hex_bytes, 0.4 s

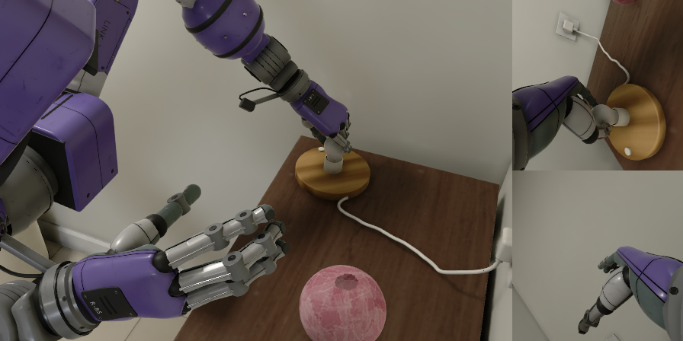R -27 329 345, 72 -16 68, 59 -39 -71, 96, tips 15 -12 123, 21 106 124, 4 106 125, -13 107 122. L 157 643 864, 38 85 36, -70 1 72, 20, tips 23 -25 122, 16 -76 126, 7 -45 63, -10 -42 56. Camera 730, 0 64 77, 100 -1 0

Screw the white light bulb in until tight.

7FE8067FA8008008000008008008008008008008008008008008008007F68007FE82B80384EF498008008007FF80E7FC8008008008007F4801
